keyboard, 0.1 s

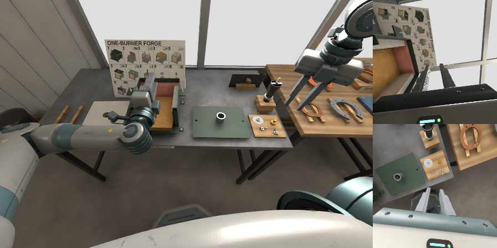R 370 362 354, -1 100 0, 86 0 -51, 29. L -127 345 465, 4 0 100, 0 -100 0, 33. Base. Camera 1348, 0 80 60, 100 0 0

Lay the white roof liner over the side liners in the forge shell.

B 15 -3 -0.1
